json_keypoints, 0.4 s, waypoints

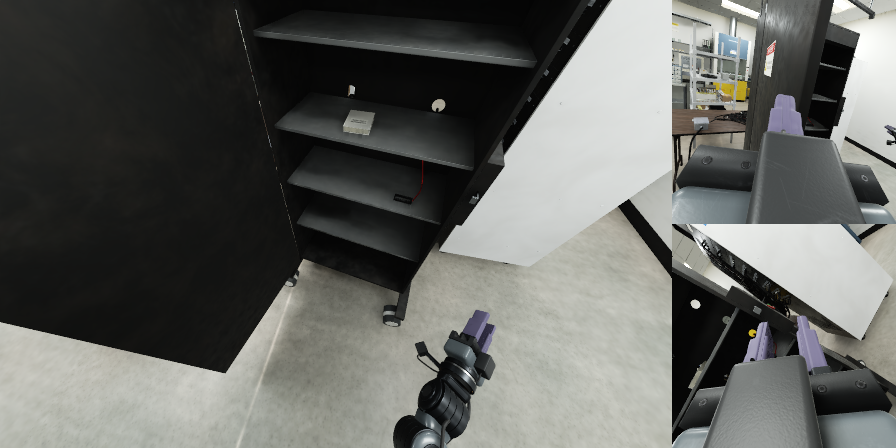R 420 -311 1174, 82 -57 0, -40 -58 -71, 31. L 218 724 1368, 81 -47 35, -50 -87 0, 0. Base. Head 8 52. Camera 234 11 1725, 61 9 -79, 14 -99 0
{"right": {"points": [322.3, -241.8, 1173.6, 430.7, -296.1, 1191.7, 410.2, -325.4, 1155.6]}, "left": {"points": [120.8, 780.3, 1326.8, 213.5, 715.7, 1368.4, 223.5, 733.1, 1368.5]}, "base": [0.0, 0.0, 0.000], "head": [0.139, 0.908]}

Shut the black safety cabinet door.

{"right": {"points": [322.1, -242.3, 1174.5, 430.7, -296.6, 1191.9, 409.9, -326.0, 1156.0]}, "left": {"points": [193.2, 752.6, 1325.8, 286.3, 688.4, 1367.3, 296.6, 706.8, 1367.3]}, "base": [0.1, 0.0, 0.000], "head": [0.138, 0.908]}
